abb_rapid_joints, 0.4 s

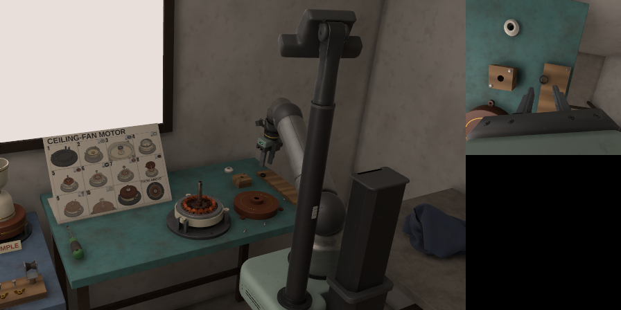R joints 12 62 -20 54 25 62 -47, 713 -244 883, 12 3 -99, 25 -97 0, 37. Torso joints 520. Camera -845 798 1748, 79 -45 -41, -47 -88 6
MoveAbsJ [12.3,62.5,-20.5,53.7,25.5,61.8,-47.3], vmax, fine, tool0;
g_MoveTo 37.4;
Set_torso [519.8];

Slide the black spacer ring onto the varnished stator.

MoveAbsJ [12.4,63.6,-20.3,53.2,25.5,61.0,-47.5], vmax, fine, tool0;
